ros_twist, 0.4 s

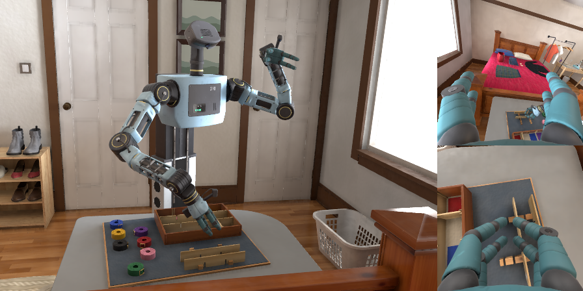R 499 -287 114, 32 47 -82, 83 -56 0, 8, tips 19 -12 131, 19 12 131, -19 13 131, -19 -12 131. L 407 157 711, 80 -59 -13, -56 -80 21, 112, tips 19 66 131, 19 -66 131, -19 -66 131, -19 66 131. Base. Camera 1416 -1171 739, -69 68 -24, 69 72 4

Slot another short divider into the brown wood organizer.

right_twist: {linear: {x: 0.028, y: -0.026, z: -0.068}, angular: {x: 0.01, y: 0.00, z: 0.22}}
right_gripper: {position: 0.008}
right_thumb: {thumb_x: 0.000, thumb_y: 0.000, thumb_z: 0.000}
right_index: {index_x: 0.000, index_y: 0.000, index_z: 0.000}
right_middle: {middle_x: 0.000, middle_y: 0.000, middle_z: 0.000}
right_ring: {ring_x: 0.000, ring_y: 0.000, ring_z: 0.000}
left_twist: {linear: {x: 0.000, y: 0.000, z: 0.000}, angular: {x: 0.00, y: 0.00, z: 0.00}}
left_gripper: {position: 0.112}
left_thumb: {thumb_x: 0.000, thumb_y: 0.000, thumb_z: 0.000}
left_index: {index_x: 0.000, index_y: 0.000, index_z: 0.000}
left_middle: {middle_x: 0.000, middle_y: 0.000, middle_z: 0.000}
left_ring: {ring_x: 0.000, ring_y: 0.000, ring_z: 0.000}
cmd_vel: {linear: {x: 0.000, y: 0.000}, angular: {z: 0.000}}
